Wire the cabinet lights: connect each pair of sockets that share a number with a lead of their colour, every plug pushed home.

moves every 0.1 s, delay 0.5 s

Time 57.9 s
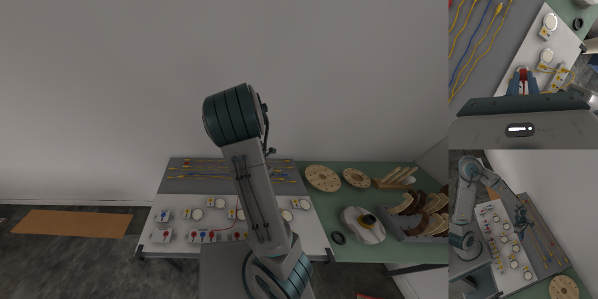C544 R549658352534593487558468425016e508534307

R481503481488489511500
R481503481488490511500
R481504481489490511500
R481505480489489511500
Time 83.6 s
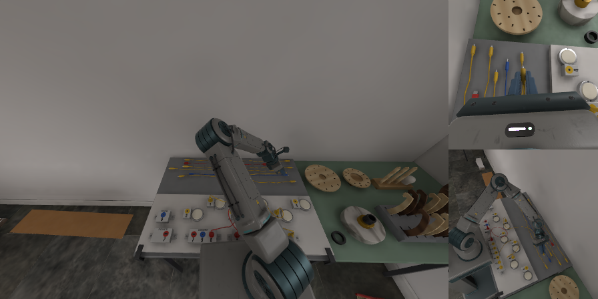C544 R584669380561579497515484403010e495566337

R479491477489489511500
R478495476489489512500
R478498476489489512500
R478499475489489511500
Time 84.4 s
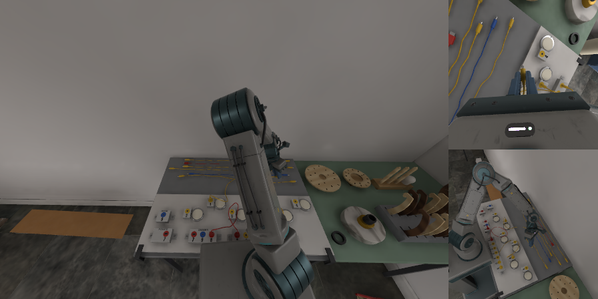C544 R567658362535592485553467422010e510541319

R477503475489489511500
R477503475489489511500
R477503476489489512500
R477504475489489512500
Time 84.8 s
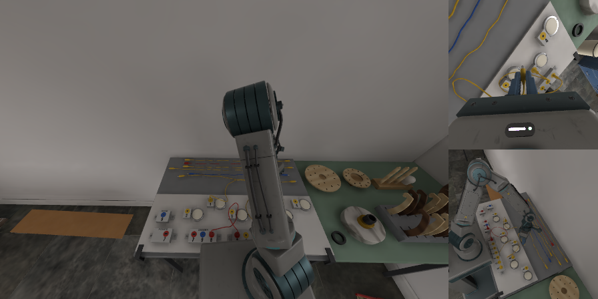C544 R557658351523594475571466438010e515536314

R477507475489489512500
R476509475489488511500
R477511474489488511500
R477513474489489512500
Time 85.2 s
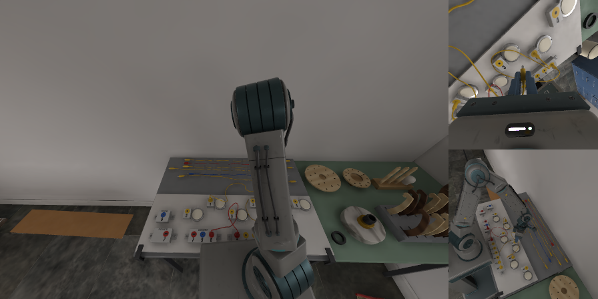C544 R548659341513592464585471455010e518535313

R478516475490490511500
R479517478491490510500
R482519481491491509500
R485520484492493508500
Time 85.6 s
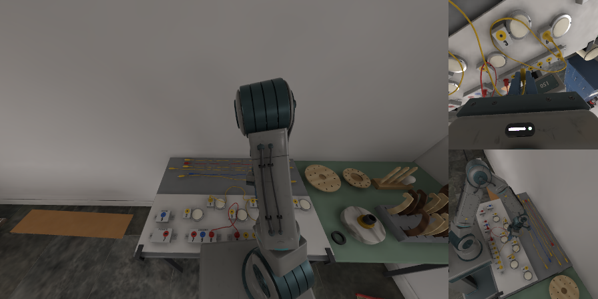C544 R538663330505587451595480475010e518537316

R490517489495495506500
R493511492497497504500
R496505495
R499502499500499501500
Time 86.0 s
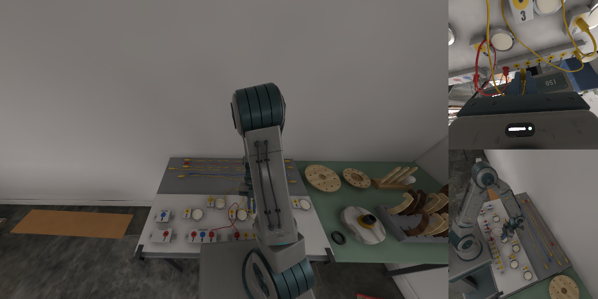C544 R529669320501579439599493492010e516542324

hold
R500500500500500500500
R500499500
R500500497
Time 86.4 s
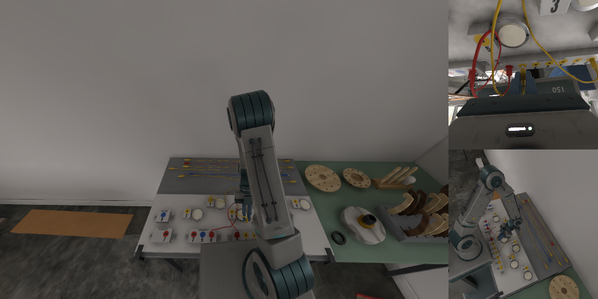C544 R525676315499574433600500498010e515547329

R500502492
R500504486
R500505480
R500506479
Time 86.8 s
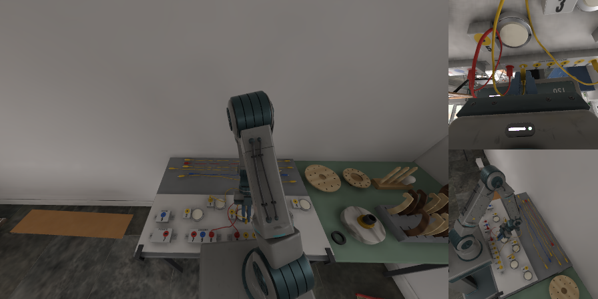C544 R525676315499574433600500499010e515547329

R500507483
R500508490
R500507496
R499507499
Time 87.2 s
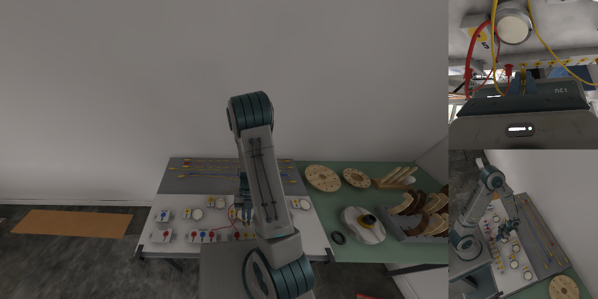C544 R525677310499574433600500499010e515547329

R499507500e496507506
R500508500e496508507
R500511500e498510508
R499512500
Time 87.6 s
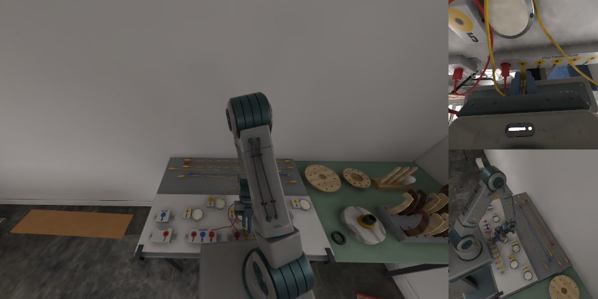C544 R525680305499574433600500499010e515549331

R499512500
hold
R499509501
hold
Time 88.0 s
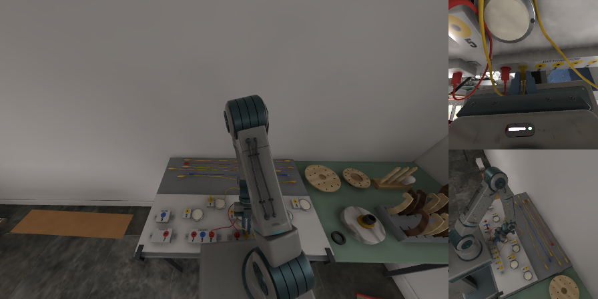C544 R525683305499574433600500499010e513552334

hold
hold
R499503501
R499499500
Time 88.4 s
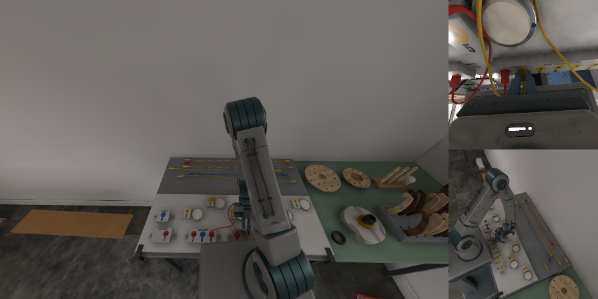C544 R525684305500573432600500499011e513553335

hold
R499498500
hold
hold
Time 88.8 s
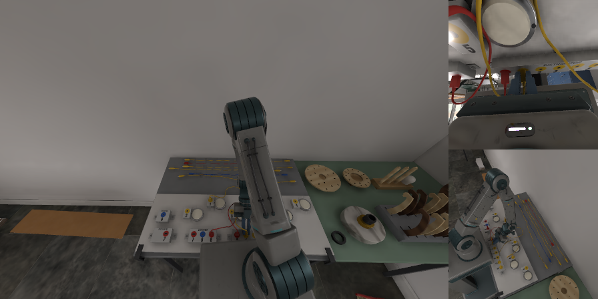C544 R525684305500573432600500499010e513553335

R499498500499500501510
hold
R500499501
hold
R500498503
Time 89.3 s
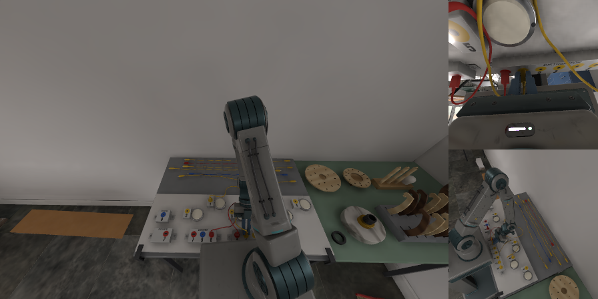C544 R525684305500575434600499499010e513552334

R500492507
R500486512501500500500
R499479516502498501500
R495474518504496504500
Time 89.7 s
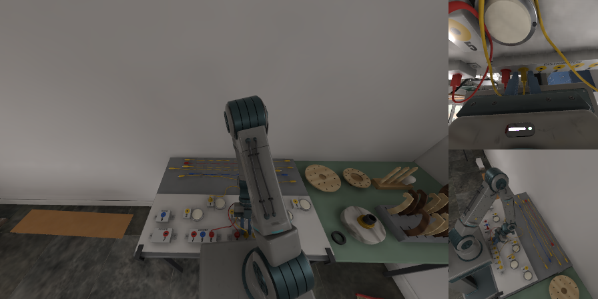C544 R525683305499574433600500499020e514552334

R491471516507493507500
R488472515509491509500
R483475516511489510500
R478480519511489511500
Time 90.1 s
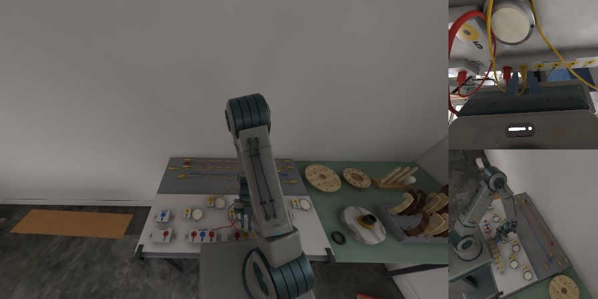C544 R524678310499575434600501500020e514548329

R474486523511489511500
R471491525511489511500
R469493527512489511500
R469494527512489511500
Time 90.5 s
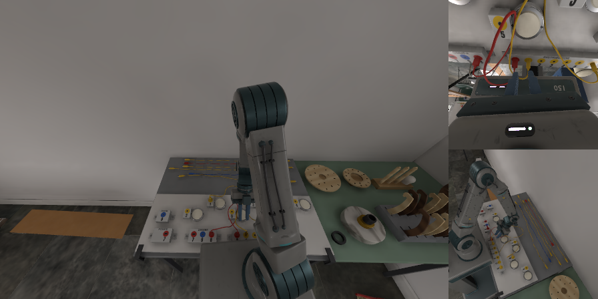C544 R519666317497583444598512513020e518536315

R468494527512489512500
R468495527511488512500
R467496528511488512500
R467497528512489511500
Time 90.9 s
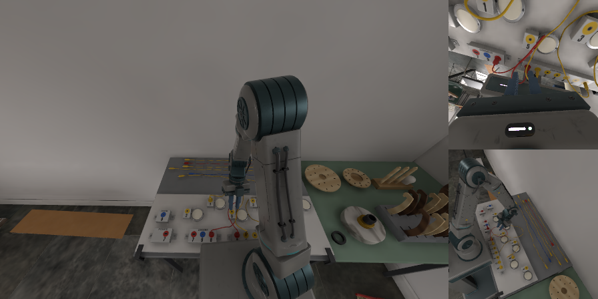C544 R507662327491590457592524532020e520532308

R467498528512489511500
R467498528512489512500
R467498529512489512500
R467499529512489512500
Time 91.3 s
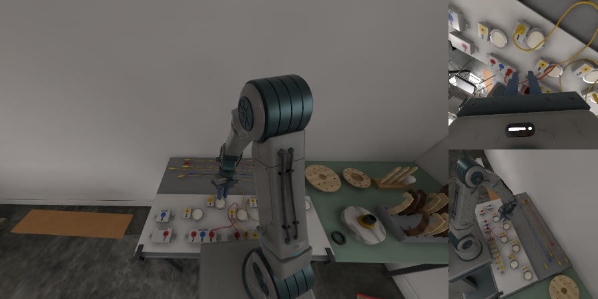C544 R494660338482594470580532551020e520532308

R467500528512489512500
R468501527511489511500
R468501528511489511500
R467502528512488512500
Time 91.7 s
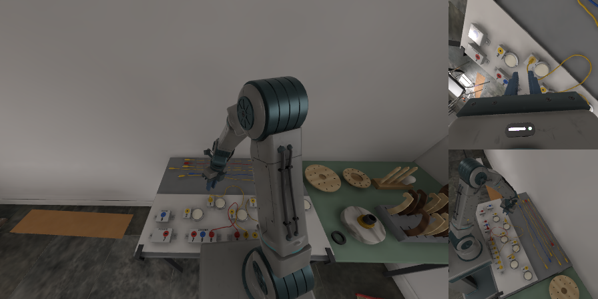C544 R480659350471594482565533569020e520533311

R467504528512488512500e506516525
R468507528512489512500e507521528
R468511528512489512500
R468516528512489512500
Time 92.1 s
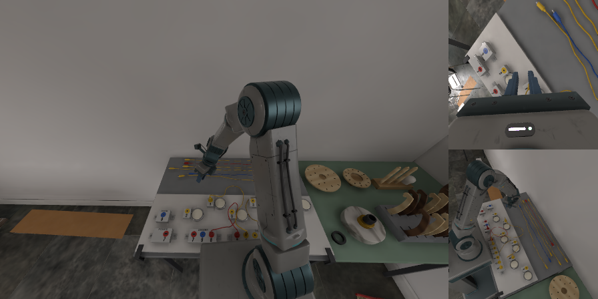C544 R466659362458590491547530583020e521538319

R468518528512489512500
R470521527511490511500
R473525524510491510500
R477528520509492509500
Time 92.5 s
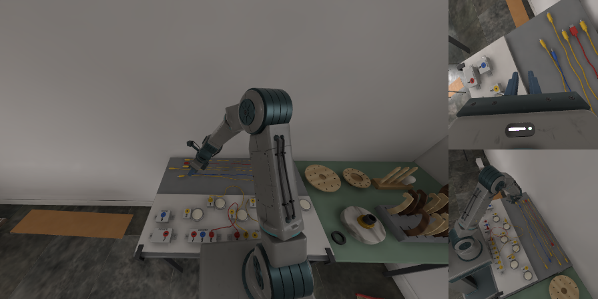C544 R453662374444583498528521594020e524546331

R482529517508493508500
R487526513506494506500
R491520509504496504500
R494512504
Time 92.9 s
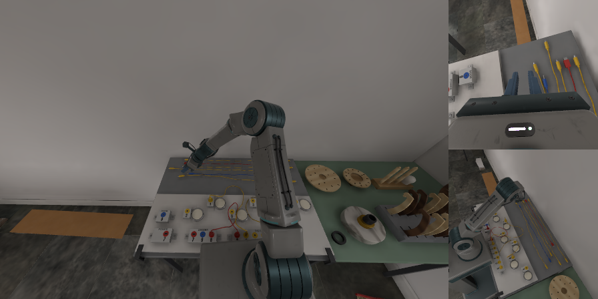C544 R440671384432574501511509599020e529564346

R498505501501500501500
hold
hold
hold
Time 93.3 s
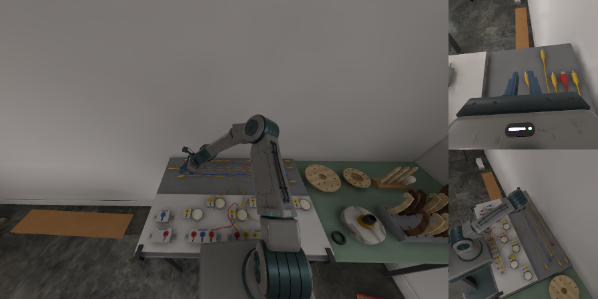C544 R434682390426567501501500600020e532581355

R499504500500497500500
R499508501500494500500
R499514502500492500500
R500518502500491500500
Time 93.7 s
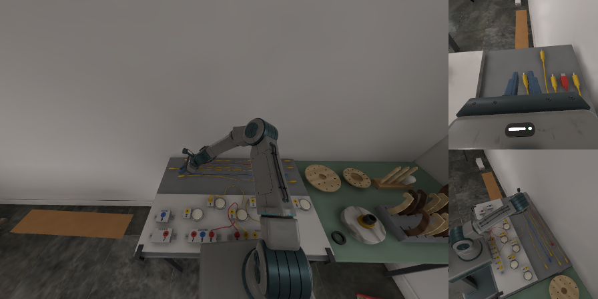C544 R433684390426567501501500600020e532583356

R500520501500493500500
R500519501500496500500
R499515500500498500500
R500511500
R500508500
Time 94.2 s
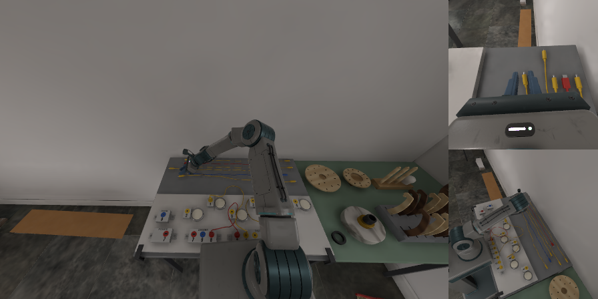C544 R433688391426567495492499600020e529588357

R501505501
hold
R500502500
hold
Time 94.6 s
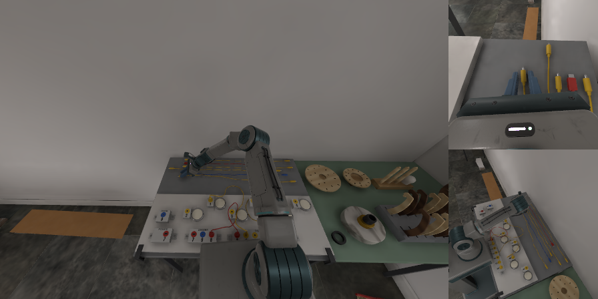C544 R432695391426567490486500599020e528594359

hold
R500502500500500499480
hold
hold
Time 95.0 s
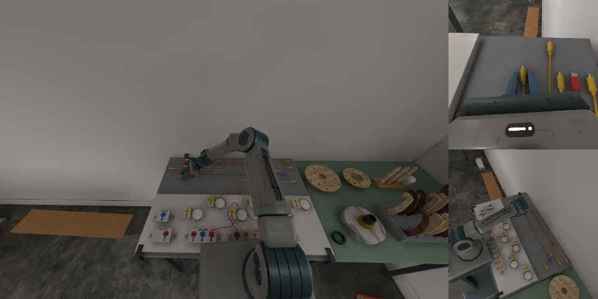C544 R432696391426566490486500599021e527595359

hold
R500499501
R500494501
R501484500499501499500e497482495
R503473498498503498500e495470491
R506465495495505495500e492459486
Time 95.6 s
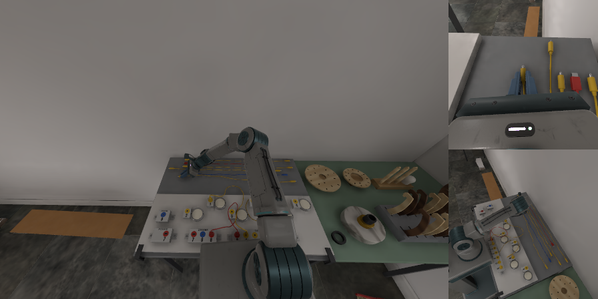C544 R432696391426567490486500599010e527595359

R509461493493508492500
R512459492491510490500
R514461490490511488500
R517466488489512488500
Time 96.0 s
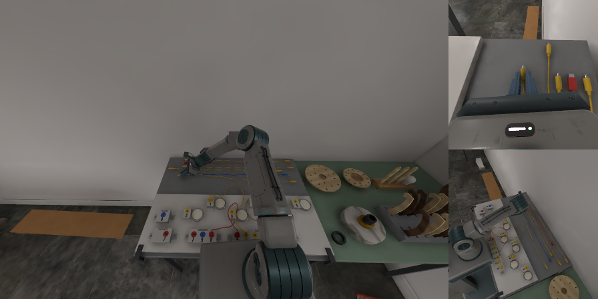C544 R433690391427568491488501599010e526588357

R519472486489512488500
R522477486489512488500
R523480485489511488500
R524483484489511488500
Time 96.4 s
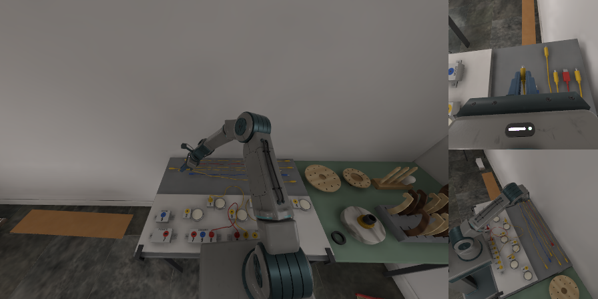C544 R438674388435576492503514599010e521567347

R525486484489512487500
R525489484489512487500
R526493484489512488500
R527497484489512488500
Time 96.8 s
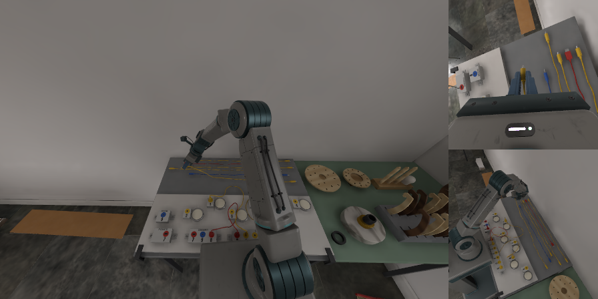C544 R446663382447584490524526594010e516553335

R527500484489512488500
R526501482489511488500
R527501483489511488500
R527501483489512488500
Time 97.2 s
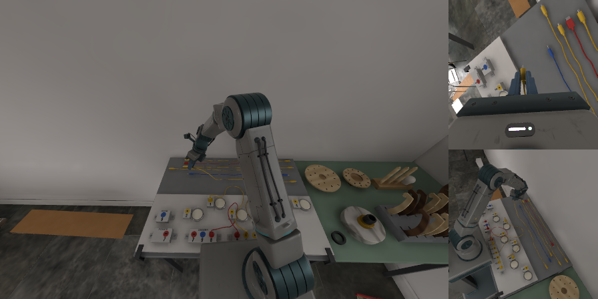C544 R457658376461590484544534583010e513546327

R527502483489512488500
R527503483490512488500e493499496
R528503483490512488500
R527503482489512488500
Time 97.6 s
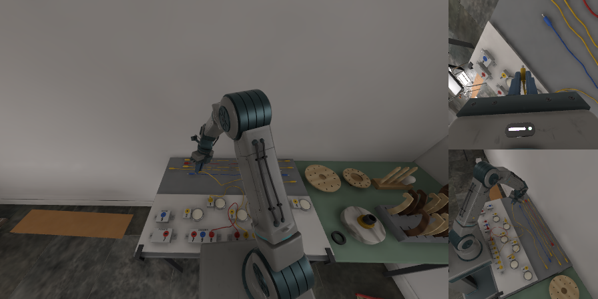C544 R468658369473593475564537568010e511543323

R527504483489511488500
R528506483489511488500
R527508482489512488500
R528510482489512488500
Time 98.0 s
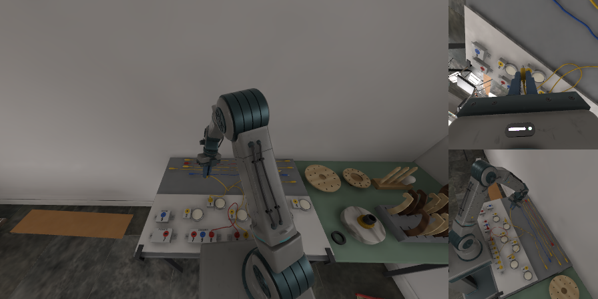C544 R480659362484592465580533550010e509543321

R528513482489512488500
R527515483490511489500
R526517483490511489500
R524518484491510490500
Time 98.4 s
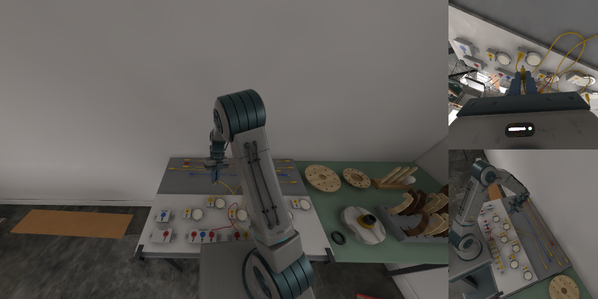C544 R491661354492588453592525530010e508544323

R520520487492509491500
R516518490494507492500
R511515493495505494500
R506509495497503497500
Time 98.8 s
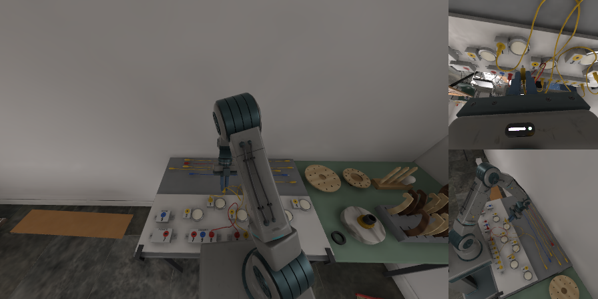C544 R502667347497581441599512511010e507549328

hold
hold
hold
R500501495
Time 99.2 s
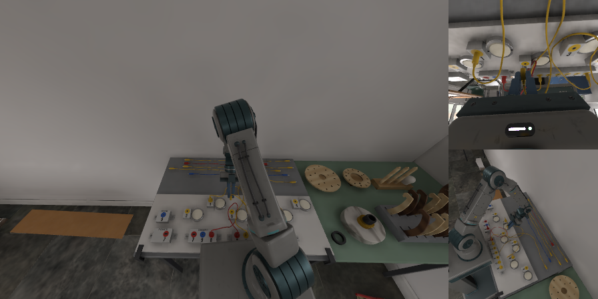C544 R509675342499575434600501500010e506555334

R500503489
R499505482
R499507479
R500508482e495499497
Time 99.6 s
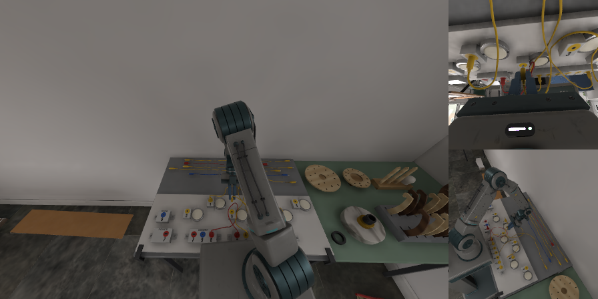C544 R510676342499574433600500499010e506556335

R500508487
R500507493
R500507497
R500507499
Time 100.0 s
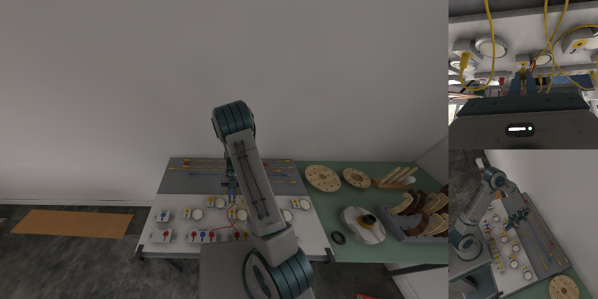C544 R510678335499574433600500499010e505555333

R500508500
R500509500
R499511500
R499510500
